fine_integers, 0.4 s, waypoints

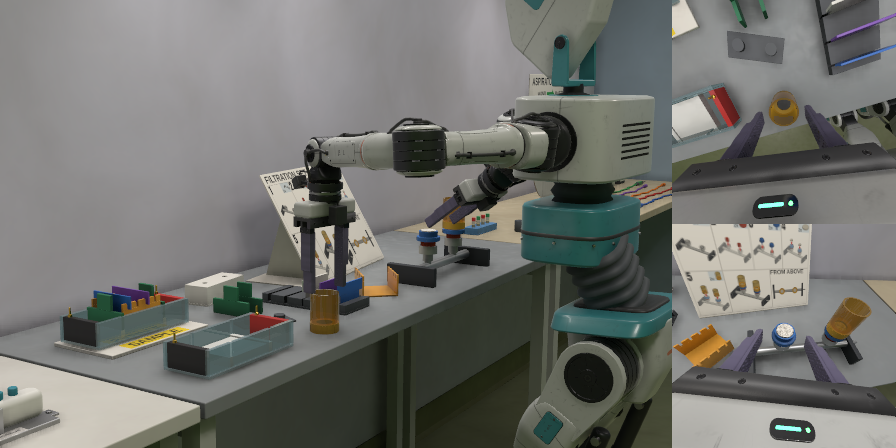R 431 -101 935, 80 -17 -57, -21 -98 0, 78. L 392 433 876, 0 0 -100, -12 -99 0, 76. Base. Camera -700 1898 1281, 58 -80 -15, -81 -59 0
43086,-10116,93522,26880,-2832,14003,7806,39152,43304,87610,-31341,1924,5,7631,0,0,0

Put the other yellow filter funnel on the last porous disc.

43083,-10099,93500,26879,-2834,14002,7806,39162,43337,84121,-31340,1919,5,5331,-2,-8,3
